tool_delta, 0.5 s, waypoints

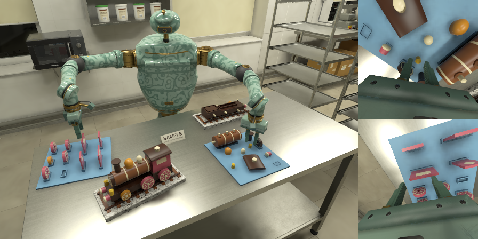R -482 610 907, 1 100 0, 26 0 -96, 67. L 336 669 895, 0 100 0, -81 0 59, 30. Base. Camera 719, -1 52 85, 100 1 0

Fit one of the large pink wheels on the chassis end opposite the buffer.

R420487527500500500500 L500500503500500500500 B500500500
